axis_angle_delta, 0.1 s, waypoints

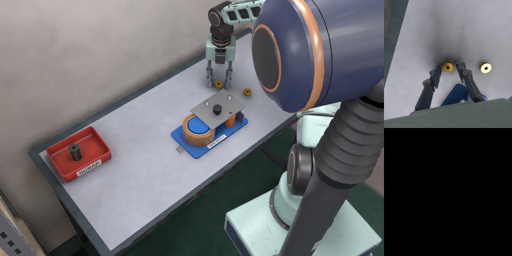R 616 -135 25, 0 -1 -100, -54 -84 1, 45. Base. Camera -235 428 997, 56 -30 -77, -47 -88 0

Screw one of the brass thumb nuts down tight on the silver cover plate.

position: 0.0 0.0 0.0
base: 0.0 0.0 0.0
